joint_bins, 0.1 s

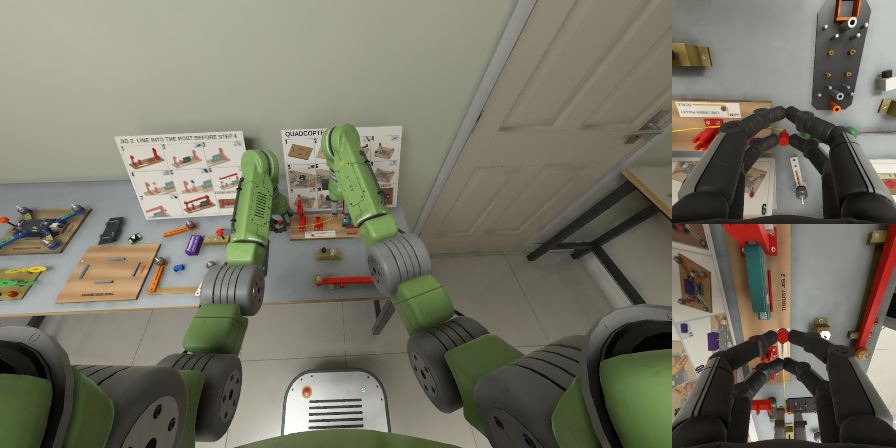R joints -18 25 51 32 127 138 -36, 600 -29 143, -1 0 -100, -100 -2 1, 9, tips 18 -14 146, 18 11 146, -18 4 146, -18 -7 146. L joints -3 13 51 42 130 136 43, 589 175 87, -1 -1 -100, -1 100 -1, 0, tips 18 8 146, 18 -5 146, -18 -13 146, -18 14 146. Torso joints 730. Base. Head -2 54. Camera 109 -1 747, 59 -2 -81, -3 -100 0

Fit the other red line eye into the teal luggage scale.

129 140 116 124 133 121 132 0 128 128 128 128 128 128 128 128 128 128 128 128 129 139 119 123 132 122 131 0 128 128 128 128 128 128 128 128 128 128 128 128 128 128 128 128 128 128
